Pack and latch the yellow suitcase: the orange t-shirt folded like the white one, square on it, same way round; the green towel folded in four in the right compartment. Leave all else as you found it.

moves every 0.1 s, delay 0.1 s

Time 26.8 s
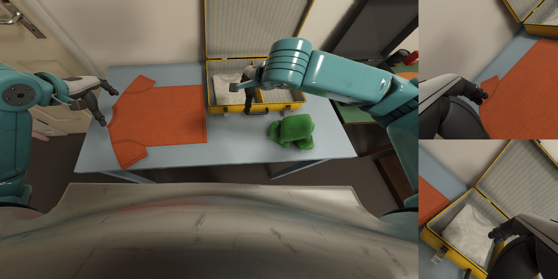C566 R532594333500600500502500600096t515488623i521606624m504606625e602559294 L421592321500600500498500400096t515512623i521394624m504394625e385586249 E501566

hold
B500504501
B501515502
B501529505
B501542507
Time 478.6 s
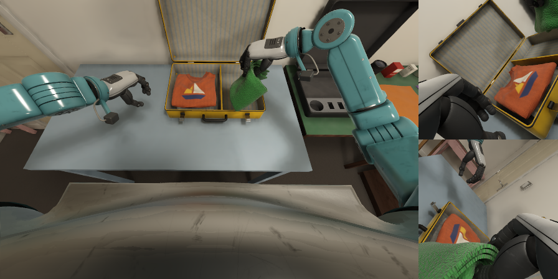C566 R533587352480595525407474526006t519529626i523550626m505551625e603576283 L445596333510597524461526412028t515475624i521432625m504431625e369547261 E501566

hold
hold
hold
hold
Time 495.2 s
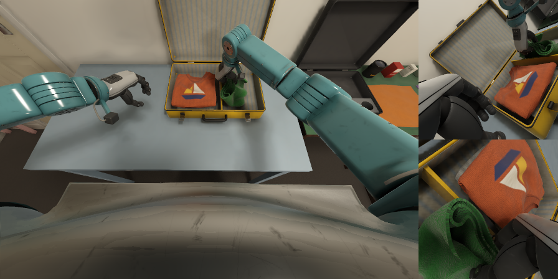C566 R527621377555580524417549526006t518529626i523550626m504550625e562566304 L445596333510597524460526412028t515475624i521432625m504431625e369546261 E501566

hold
R500500500
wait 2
R501501500
R502502500500500501500
R504504500500500502500
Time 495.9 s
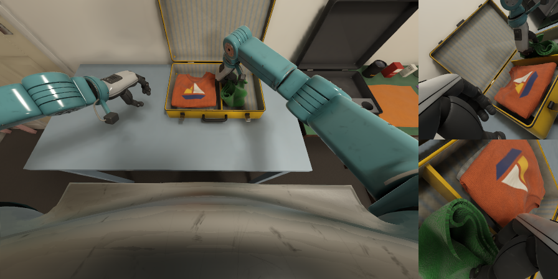C566 R527623376554581524416548526006t518529626i523550626m504550625e563567304 L445596333510597524461526412028t515475624i521432625m504431625e369546261 E501566

R505505500500500502500
R506507499500500502500
R506508499500500503500
R507508499500500503500
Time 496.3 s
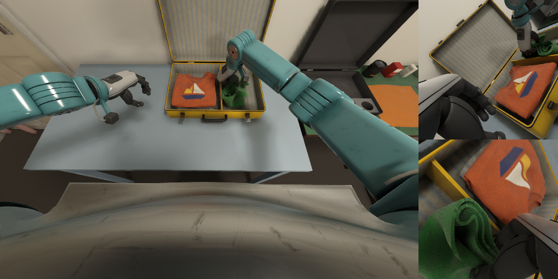C566 R529625376552582524415546526006t518529626i523550626m504550625e565569303 L445596333510597524461526412028t515475624i521432625m504431625e369546261 E501566

R508507500500500503500
R508507500500500504500
R507507500500500504500
R507506500500500504500
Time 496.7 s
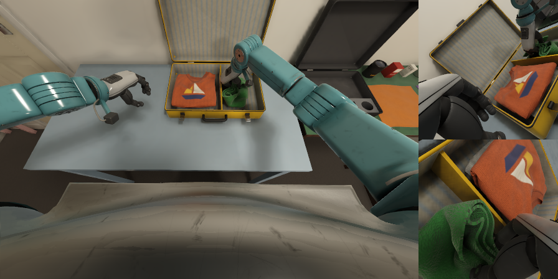C566 R532628376547585524412541526006t518529626i523550626m504550625e568571302 L445596333510597524461526412028t515475624i521432625m504431625e369546261 E501566

R507505500500500503500
R505504500500500503500
R504503500
hold
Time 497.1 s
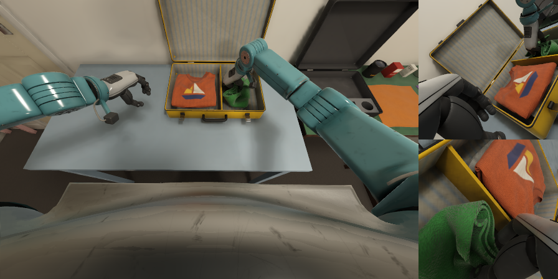C566 R534630376543587524411537526005t518530626i523550626m504550625e571573300 L445596333510597524461526412028t515475624i521432625m504431625e369546261 E501566

R501501500
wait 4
Rt498517495i497494497m500500499
Rt497506498i498506500m500510500
Rt497498499i499510499m500512500
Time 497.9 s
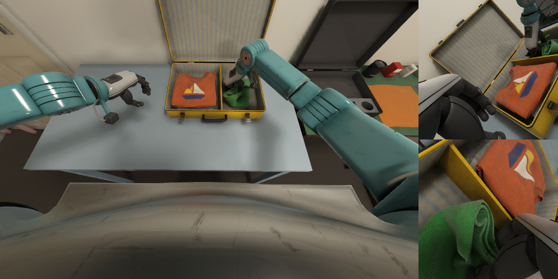C566 R535630376543587524411537526006t518530626i523551626m504551625e572573300 L445596333510597524461526412028t515475624i521432625m504431625e369546261 E501566

Rt498495499i499516500m500514500
Rt498494499i499514499m500511500
Ri499508499m500505500
Rt500499500i500501500
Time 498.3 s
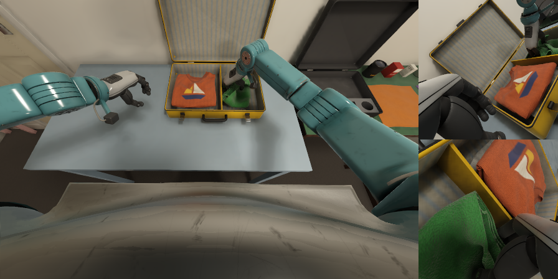C566 R535630376543587524411537526025t515527624i521567626m504567625e572573300 L445596333510597524461526412028t515475624i521432625m504431625e369546261 E501566

Ri500498500
Rt501504500i501500500
Rt501509498i500498499m500498499
Rt501510498i500497499m500497499
Rt500506499
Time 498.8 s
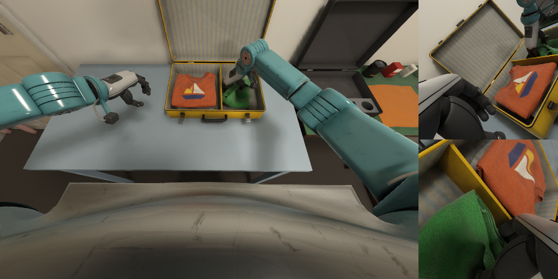C566 R535630376543587524411537526021t516531623i521567625m504567625e572573300 L445596333510597524461526412028t515475624i521432625m504431625e369546261 E501566

Rt500502500i500499500m500499500
R500500500500499501500t500499500
R498498500500499502500t500498501i500501501
R497496500500500503500
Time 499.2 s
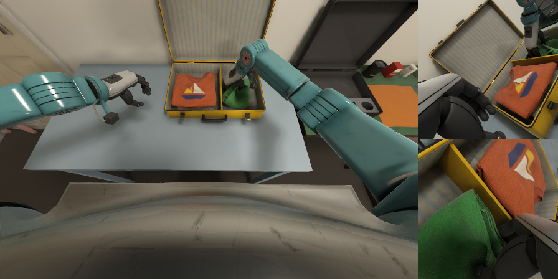C566 R535630376542587524410536525017t516534623i521566624m504565624e572573300 L445596333510597524461526412028t515475624i521432625m504431625e369546261 E501566

R494493499500501504500t500498501
R493491498500500505500
R491489498500500506500
R490488498500500507500m500499501
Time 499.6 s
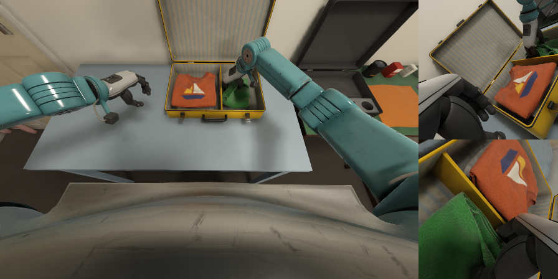C566 R532628376538589524409531526020t516532624i521567625m504566625e573573300 L445596333510597524461526412028t515475624i521432625m504431625e369546261 E501566

R489487498500500507500
R490486497500500506500e505497501
R492484497500500506500
R495483496500500507500
